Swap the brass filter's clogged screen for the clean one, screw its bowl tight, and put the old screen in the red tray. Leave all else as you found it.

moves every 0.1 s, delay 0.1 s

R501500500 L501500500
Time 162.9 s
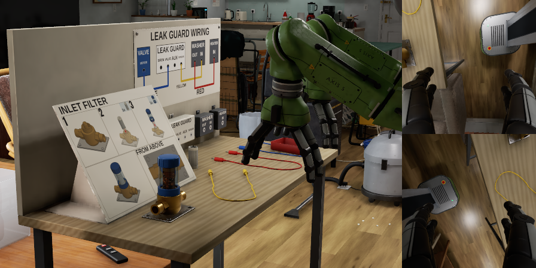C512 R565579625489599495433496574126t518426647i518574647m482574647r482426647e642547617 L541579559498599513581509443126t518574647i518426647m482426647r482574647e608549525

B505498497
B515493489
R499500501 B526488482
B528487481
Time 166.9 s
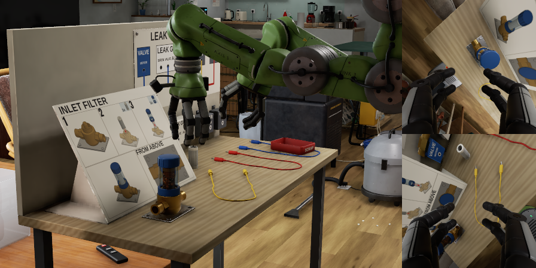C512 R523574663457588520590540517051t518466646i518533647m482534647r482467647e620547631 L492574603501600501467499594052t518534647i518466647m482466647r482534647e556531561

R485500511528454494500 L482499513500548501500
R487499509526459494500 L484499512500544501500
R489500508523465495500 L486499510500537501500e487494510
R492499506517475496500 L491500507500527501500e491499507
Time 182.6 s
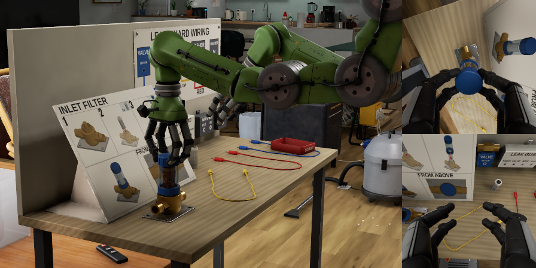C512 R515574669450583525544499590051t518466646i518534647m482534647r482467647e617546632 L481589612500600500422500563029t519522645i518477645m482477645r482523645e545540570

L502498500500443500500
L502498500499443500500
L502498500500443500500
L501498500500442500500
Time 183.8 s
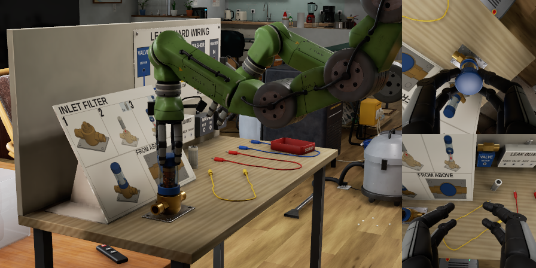C512 R515574670450583525544499590051t518466646i518534647m482534647r482467647e617546632 L481589612500600500523500403029t519522645i518477645m482477645r482523645e543550571

L501498500500443500500
L501498500500443500500
L501498499500443500500
L502498499500443500500
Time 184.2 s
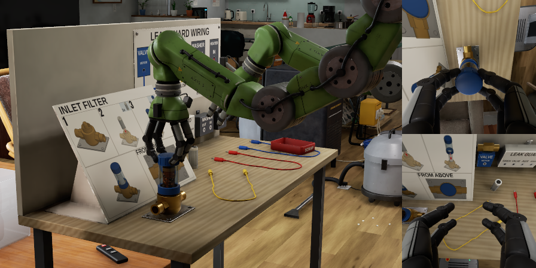C512 R515574670449583525544499590051t518466646i518534647m482534647r482467647e617546632 L481589612500600500587500451029t519522645i518477645m482477645r482523645e542552572

L502498499500445500500
L502498500500452501500
L502498500500463501500
L502498499501481500500
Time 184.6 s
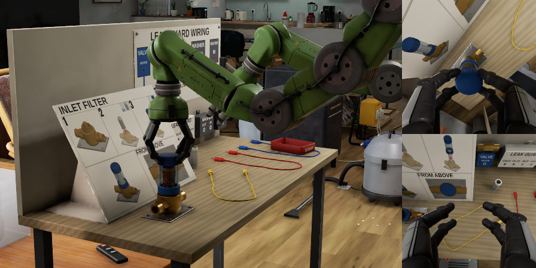C512 R515574670450583525544499590051t518466646i518534647m482534647r482467647e617546632 L481589612500600500595501533029t519522645i518477645m482477645r482523645e542553572

hold
L502498500500500500500
hold
hold
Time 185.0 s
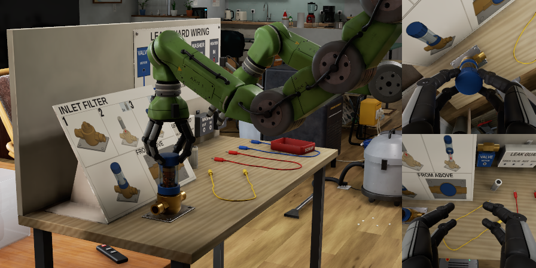C512 R515574670450583525544499590051t518466646i518534647m482534647r482467647e617546632 L481589612500600500591500542029t519522645i518477645m482477645r482523645e542554572

Lt500489496i501518494m501518494r501482494
L502498499500501500500t500498499i500503499m500503499r500497499
L502498499500502500500t500501500i500499500m500499500r500501500
Lt500501500i500499500m500499500r500501500
L501499499500501500500t500502500i500499500m500499500r500501500
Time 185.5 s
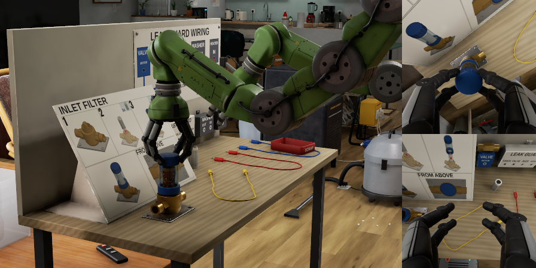C512 R515574670450583525544499590051t518466646i518534647m482534647r482467647e617546632 L481589612500600500591500541033t519524645i518475646m482474646r482525646e542553572

L501499499500504500500t500502500i500499500m500498500r500502500
L501499499500517500500t500504500i500497500m500496500r500504500
L501499500500532500500i500497500
L501499500500545500500r500502500
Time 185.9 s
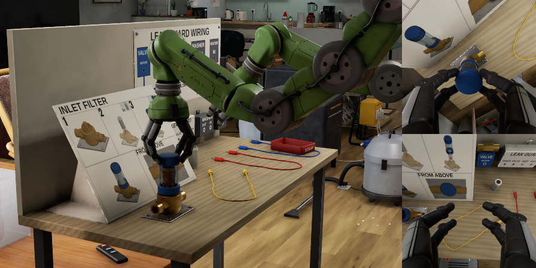C512 R515574670449583525544499590051t518466646i518534647m482534647r482467647e617546632 L481589612500600500597500525039t519527645i518472646m482472646r482528646e542553572

L501499499501553500500t500502500i500498500r500502500
L502499499501556500500t500502501i500498501m500499501r500502501
L502499499500557500500m500499501
L501499499500557500500t499502501
